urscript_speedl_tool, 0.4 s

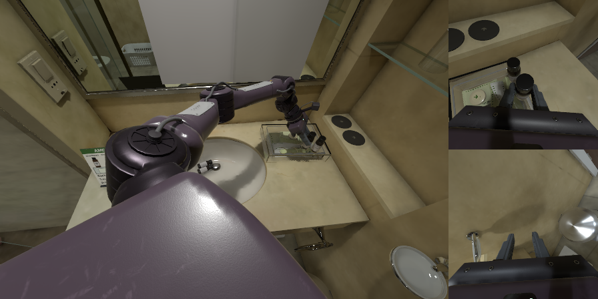R 344 608 -157, 80 58 18, -49 79 -36, 36. L 371 562 489, 61 72 -32, -45 -1 -89, 32. Base. Head 57 52. Camera 1495, 0 79 61, 100 0 0

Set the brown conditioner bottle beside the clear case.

speedl(in_tool([0.000, 0.000, 0.000, 0.00, 0.00, 0.00]), a=5) # right
rq_move(172) # right
speedl(in_tool([-0.012, -0.005, 0.023, -0.01, 0.01, 0.04]), a=5) # left
rq_move(200) # left
set_base([0.000, 0.000, 0.000])
set_head([0.00, 0.00])
